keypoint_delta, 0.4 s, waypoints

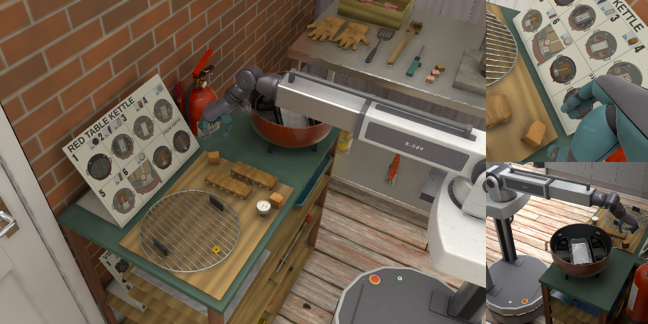R -77 967 1082, 2 100 0, -100 2 -5, 47, tips 15 17 122, 23 79 123, 7 79 123, -8 32 78, -18 32 71. Base. Camera 1981, 1 71 70, 100 -1 0

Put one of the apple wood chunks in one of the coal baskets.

R492573490498502509491499494t500500500r500500500l500500500
